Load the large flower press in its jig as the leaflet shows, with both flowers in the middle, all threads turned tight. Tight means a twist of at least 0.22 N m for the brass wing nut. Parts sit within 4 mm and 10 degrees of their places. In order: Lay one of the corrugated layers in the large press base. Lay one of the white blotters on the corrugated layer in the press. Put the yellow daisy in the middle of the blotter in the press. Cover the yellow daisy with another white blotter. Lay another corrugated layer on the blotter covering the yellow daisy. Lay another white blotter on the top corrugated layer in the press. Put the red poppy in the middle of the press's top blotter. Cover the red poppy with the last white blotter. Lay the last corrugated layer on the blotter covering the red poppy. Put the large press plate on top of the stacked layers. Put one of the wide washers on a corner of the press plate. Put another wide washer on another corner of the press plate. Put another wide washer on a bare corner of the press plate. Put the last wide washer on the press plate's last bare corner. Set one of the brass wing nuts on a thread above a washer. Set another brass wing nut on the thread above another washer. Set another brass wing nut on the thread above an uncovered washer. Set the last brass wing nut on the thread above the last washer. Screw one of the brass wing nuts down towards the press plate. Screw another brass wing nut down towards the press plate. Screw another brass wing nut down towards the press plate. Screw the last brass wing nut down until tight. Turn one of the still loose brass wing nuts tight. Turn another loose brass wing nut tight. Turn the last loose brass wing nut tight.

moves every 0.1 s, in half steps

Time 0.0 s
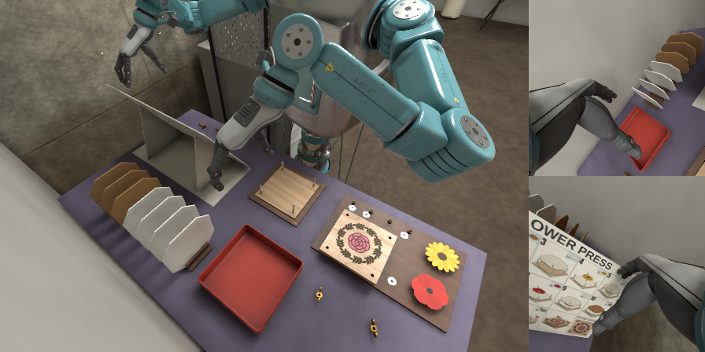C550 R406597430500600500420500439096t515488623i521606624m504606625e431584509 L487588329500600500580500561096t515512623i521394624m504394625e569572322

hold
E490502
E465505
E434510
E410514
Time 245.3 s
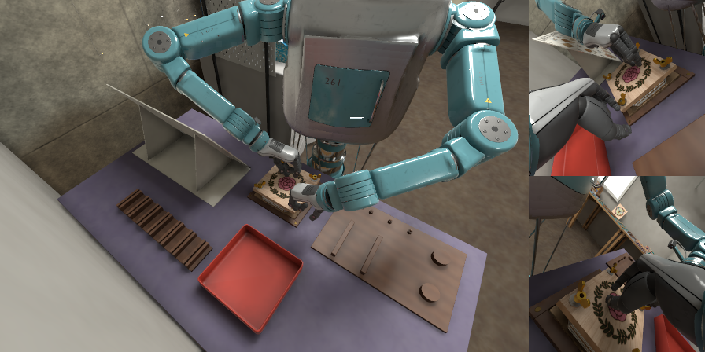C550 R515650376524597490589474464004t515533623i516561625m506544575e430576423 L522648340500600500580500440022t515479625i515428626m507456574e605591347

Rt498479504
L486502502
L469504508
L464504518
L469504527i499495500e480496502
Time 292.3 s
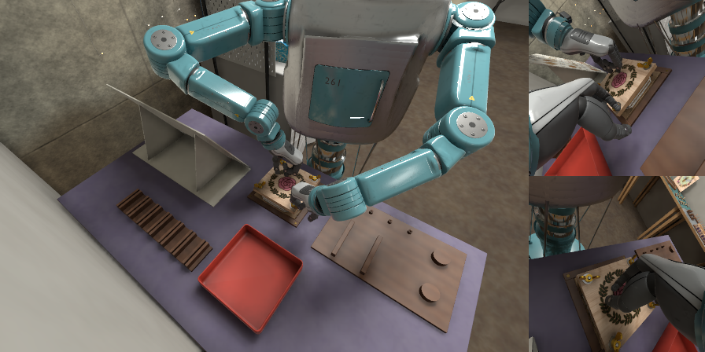C550 R509650377477597504596524484004t515532624i516559625m506544575e437570405 L523649342501600500560500420021t515478625i514429625m506456574e595591349

R496520501501526502500 L498472513501488502500i490492499e533486485
R497522503501532502500 L482456523504484499500
R497522503501534502500 L462470538506476494500i495499500
R497522503503534501500i495531501 L445492552512468492500i501506500
R497522503503534501500 L437500557512464492500i502507500
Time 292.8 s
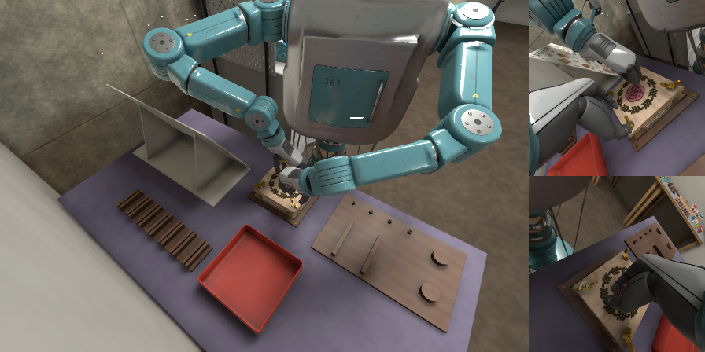C550 R509650378479597510588523458004t515532624i516559625m506544575e436572408 L514643352505600507575501434024t515479625i513423626m506457574e596589348

R497522503501532502500 L437500557512464492500
R497520503501524502500i495532502 L439498558512464492500i501503500e464496512
R497520503503516501500 L442500555512468492500e465494514
Ri495532502 L453500543511474494500
L468502530507480496500
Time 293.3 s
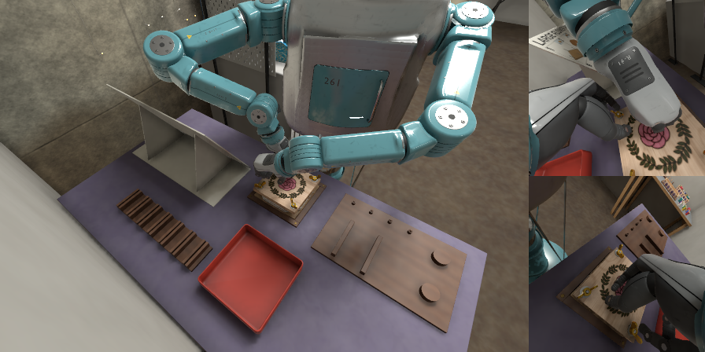C550 R509650379481597513580523445005t515532624i516560625m506544575e435574410 L499642366508598518591500458022t515479625i515427626m506457574e587588351

L483500514
hold
Ri495532501
hold
hold
Ri495532502
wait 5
Ri495533501 L501502496
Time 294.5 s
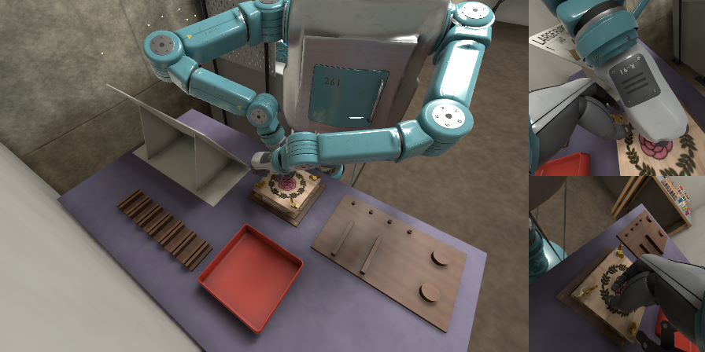C550 R509650379481597513580523445005t515532624i516560625m506544575e435574410 L498642368508598519592500460022t515479625i515427626m506457574e586588352

hold
hold
Ri495534501 L499516498
L497532499
L497536499
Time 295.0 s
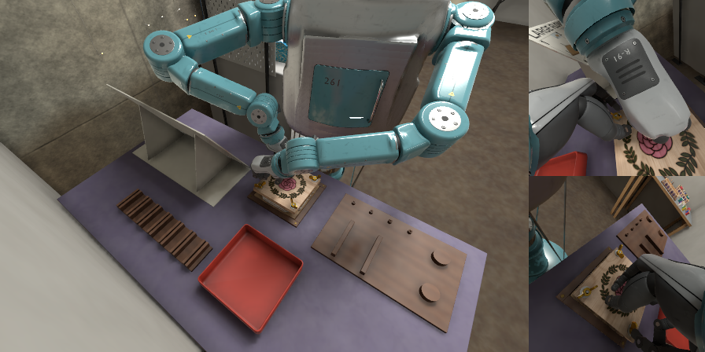C550 R509650379481597513580523445005t515532624i516560625m506544575e435574410 L498647367508598519592500460022t515479625i515427626m506457574e586590353

L501528497500498500500
Ri495535500 L509516495
L517506488
L519500481
Ri495535501 L515500476
